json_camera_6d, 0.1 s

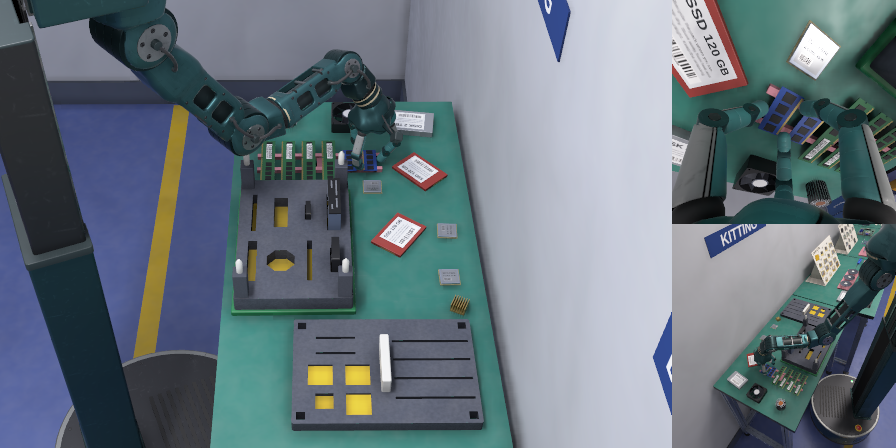R 67 -147 2012, -7 70 71, -100 -3 -7, 44, tips 0 -30 153, 26 15 152, -26 15 152. Base. Camera 1351, 1 -70 -71
{"arm": {"position": [0.067, -0.147, 2.012], "rotation": [0.030, 0.713, -0.701, -0.997, -0.029, -0.071], "gripper": 0.044, "thumb": [0.000, -0.030, 0.153], "index": [0.026, 0.015, 0.152], "middle": [-0.026, 0.015, 0.152]}, "base": [0.000, 0.000, 0.000]}

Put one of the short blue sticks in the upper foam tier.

{"arm": {"position": [0.066, -0.146, 2.013], "rotation": [0.029, 0.713, -0.701, -0.997, -0.029, -0.071], "gripper": 0.043, "thumb": [0.000, -0.029, 0.153], "index": [0.025, 0.015, 0.152], "middle": [-0.025, 0.015, 0.152]}, "base": [0.000, 0.000, 0.000]}
